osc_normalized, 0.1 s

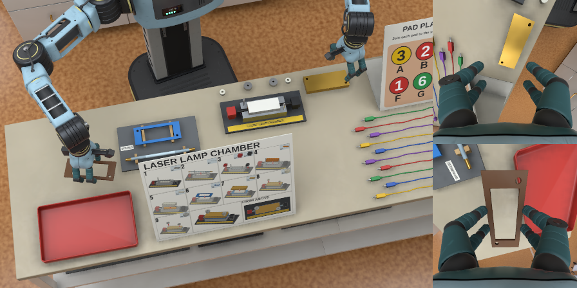R 504 -438 920, 7 -2 -100, 90 -44 7, 54, tips 19 -35 131, 19 35 131, -19 35 131, -19 -35 131. L 474 388 937, 0 0 -100, -99 -11 0, 68, tips 18 42 131, 19 -42 131, -19 -42 131, -19 42 131. Base. Camera 1239 -310 2625, -36 13 -92, 36 93 -1

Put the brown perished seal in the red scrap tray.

[0.104, -0.102, -0.001, -0.034, -0.064, -0.016, 0.30, 0.000, 0.000, 0.000, 0.000, 0.000, 0.000, 0.000, 0.000, 0.000, 0.000, 0.000, 0.000, 0.000, 0.000, 0.000, 0.000, 0.000, 0.000, -0.22, 0.000, 0.000, 0.000, 0.000, 0.000, 0.000, 0.000, 0.000, 0.000, 0.000, 0.000, 0.000, 0.000, 0.000, 0.000]
